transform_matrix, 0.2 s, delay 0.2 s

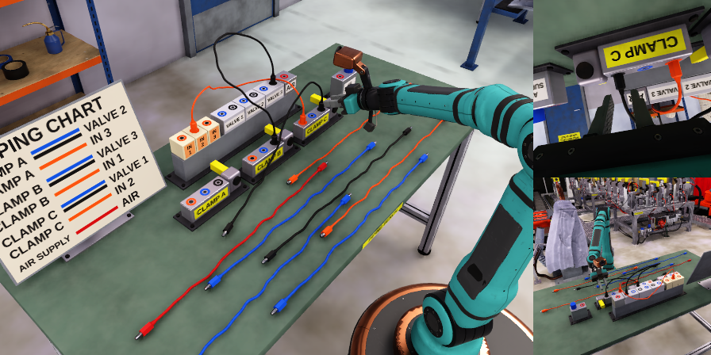R 678 -189 102, 89 7 -44, -8 100 1, 28. Base. Camera -71 816 908, 53 -51 -67, -70 -72 0
matrix: -0.441 -0.079 0.894 0.678 -0.030 0.997 0.073 -0.189 -0.897 0.005 -0.442 0.102; gripper: 0.028
base: 0.000 0.000 0.000

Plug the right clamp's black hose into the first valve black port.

matrix: -0.618 0.000 0.786 0.606 0.007 1.000 0.005 -0.165 -0.786 0.009 -0.618 0.158
